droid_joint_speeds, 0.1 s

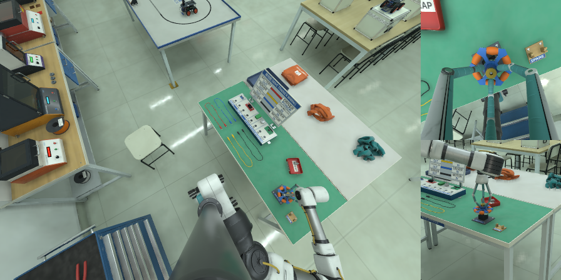R joints 65 52 -87 116 68 -82 -151, 494 -209 109, 0 0 -100, -81 -59 0, 34, tips 0 -24 199, 20 12 199, -20 12 199. Torso joints 485. Base. Camera 3 41 1184, 16 33 -93, 89 -46 0

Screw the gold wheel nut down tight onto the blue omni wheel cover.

[0.00, 0.01, 0.00, 0.02, -0.01, 0.00, 0.01, 0.87, 0.000, 0.060, 0.000, -0.050, -0.030, 0.000, 0.040, -0.030, 0.000, -0.001, 0.000, 0.000, 0.00]
